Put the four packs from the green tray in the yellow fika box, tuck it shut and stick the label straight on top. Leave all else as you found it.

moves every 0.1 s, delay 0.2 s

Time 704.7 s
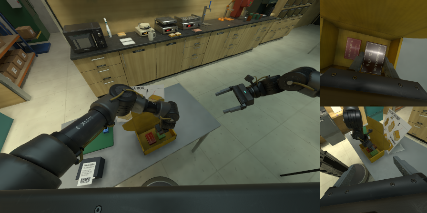C551 R580608345417556501499496600110e649551279 L501674341484594531589500546053e461576321

L498517502
L497533503
L497538503
L498529503e500525490
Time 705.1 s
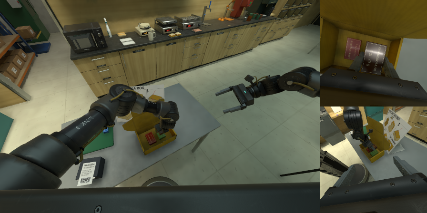C550 R580608345417556501499496600110e649551279 L500676342484594531589500546053e461578321

L499522501e499522491
L499517500500500500511e498517493
L500509499e499511496
hold
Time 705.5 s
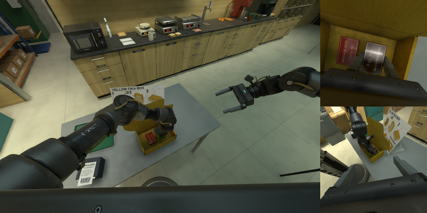C551 R580608345417556502499496600110e649551279 L499689343483594531589500546053e462588316

L500500500
hold
hold
hold
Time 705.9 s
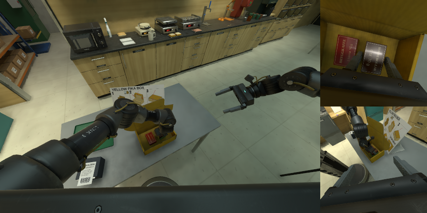C551 R580607345417556501499496600110e649551279 L500691343483594531589501546064e462590315

L500483500
L499466499501499499500
L494458494
L485463487501499499497e482473515
L469475482501499500500e477472515
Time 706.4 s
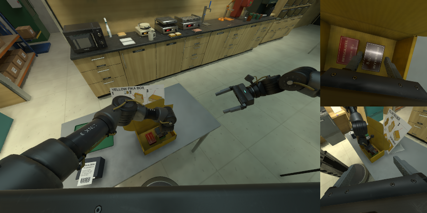C551 R580607345417556501499496600110e649551279 L499685343484594531588500547064e460587318

L455486479501499500494e469475514
L444495477e460484511
L441497479e454492507
L441500480e451496504
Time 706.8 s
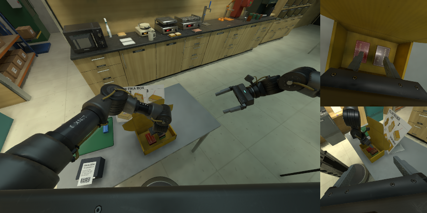C550 R580608345417556501499496600110e649551279 L489674337484593533588498547058e450577324

L442501482500500500496e450498501
L441503483e448500497
L442505485e446500494
L442507486
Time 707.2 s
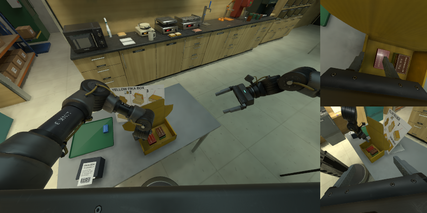C551 R580608345417556501499496600110e649551279 L466674329485593533588498547054e431574325

L441509488499500500500e434505482
L442510490498500500500e426510472
L442511493498500500497e422514461
L446511501498501500500e431507460
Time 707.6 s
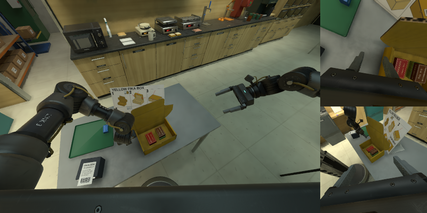C551 R580608345417556501499496600110e649551279 L443676323485593533588498547054e408575321

L451511511498503500500e445496466
L456506526499505500500
L460502538499506500500
L459499543500506500500
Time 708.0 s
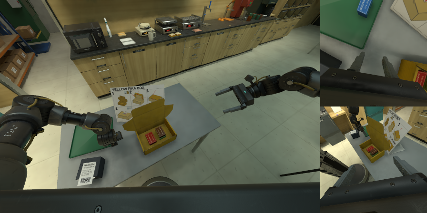C550 R580607345417556502499496600110e650551280 L421681324485594530589500546051e381578307

L458500542500506499500
L457500539500506499500
L457500537499506500500
L463499531500505500500
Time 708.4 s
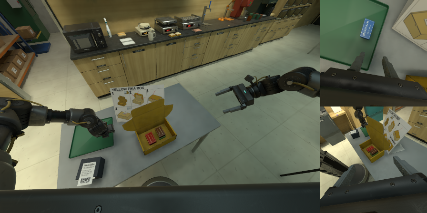C551 R580608345417556501499496600110e649551279 L404682339487594530592500539051e370572300

L474499524500504500500
L486499514
L496500505500501500500
L500500500
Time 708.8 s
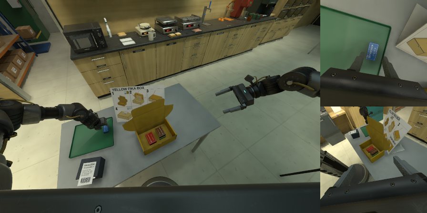C551 R580608345417556502499496600110e649551279 L390682352489595531595500533051e368570298

hold
hold
L501512501500501500510
L501523501500501500511
L501528501500501500500
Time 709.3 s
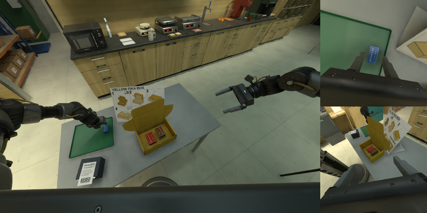C550 R580608345417556502499496600110e649551279 L389682353490595531595500532051e368570299

L501523501
L501520500
L500518499
L500511500
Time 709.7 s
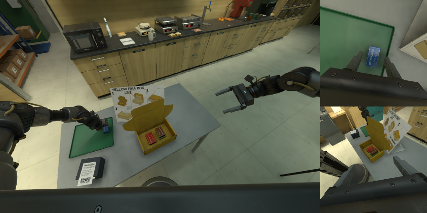C551 R580608345417556501499496600110e649551279 L389691354490595531595500531062e372577300

hold
hold
L499500500500500500460
L499500500500500500460
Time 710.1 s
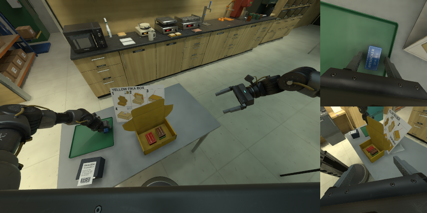C551 R580608345417556501499496600110e649551279 L389696354490595531595500531062e374581300

L500500500500500500460
L500499499500500500460
hold
L500500500
hold
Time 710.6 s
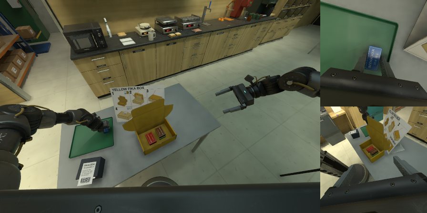C551 R580608345417556501499496600110e649551279 L389696354490595531595500531035e374581300

hold
hold
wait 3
L501489498
L504480495
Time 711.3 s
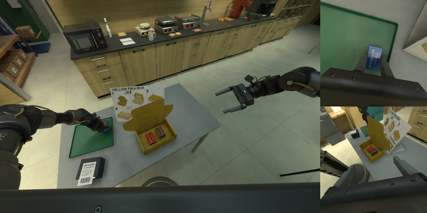C551 R580608345417556501499496600110e649551279 L389696354490595531595500531035e374581300

L516478485501498500500
L530485471501497500500
L540487464500496500500
L541487463500496501500e504498505
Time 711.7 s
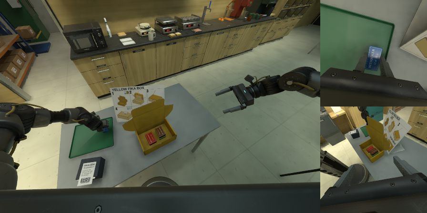C551 R580608345417556501499496600110e649551279 L391690351490594531595500532035e371577299

L542486462500494501500e510500510
L541487460500493500500e514503512
L539489458500492500500
L536491458500493500500
